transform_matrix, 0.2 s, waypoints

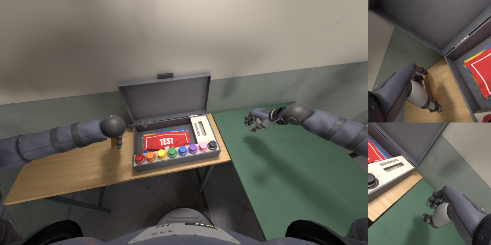R 511 -318 148, 0 0 -100, 93 36 0, 20, tips 15 29 124, 21 65 125, 4 64 125, -13 65 121, -28 66 109. L 464 308 130, -12 28 -95, -93 -38 0, 60, tips 15 4 125, 15 -97 126, 6 -45 64, -10 -42 56, -22 -42 51. Base. Head 0 52. Camera 125 0 675, 62 0 -79, 0 -100 0
right matrix: -0.358 0.934 0.001 0.511 0.934 0.358 -0.001 -0.318 -0.002 0.001 -1.000 0.148; gripper: 0.020; thumb: 0.015 0.029 0.124; index: 0.021 0.065 0.125; middle: 0.004 0.064 0.125; ring: -0.013 0.065 0.121; little: -0.028 0.066 0.109
left matrix: 0.361 -0.925 -0.116 0.464 -0.882 -0.379 0.280 0.308 -0.303 0.001 -0.953 0.130; gripper: 0.060; thumb: 0.015 0.004 0.125; index: 0.015 -0.097 0.126; middle: 0.006 -0.045 0.064; ring: -0.010 -0.042 0.056; little: -0.022 -0.042 0.051
base: 0.000 0.000 0.000
head: 0.000 0.907

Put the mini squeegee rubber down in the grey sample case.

right matrix: -0.359 0.934 0.001 0.512 0.934 0.359 -0.001 -0.318 -0.001 0.001 -1.000 0.148; gripper: 0.021; middle: 0.004 0.065 0.125
left matrix: 0.356 -0.933 -0.060 0.468 -0.919 -0.361 0.161 0.270 -0.172 -0.002 -0.985 0.146; gripper: 0.044; thumb: 0.016 -0.019 0.127; index: 0.016 -0.076 0.128; middle: 0.006 -0.045 0.063; ring: -0.011 -0.042 0.056
head: -0.003 0.907
